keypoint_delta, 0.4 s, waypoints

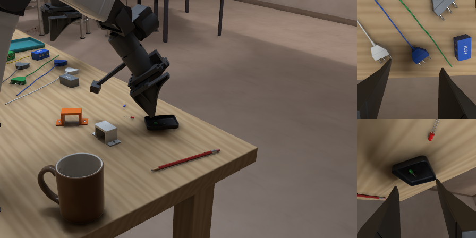R -51 432 939, 58 82 1, -2 0 100, 59. L -402 365 1334, 0 100 4, -49 -3 87, 75. Camera 478, 2 44 90, 100 -4 0

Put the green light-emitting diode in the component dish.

R501433499468520486467518518 L500500500
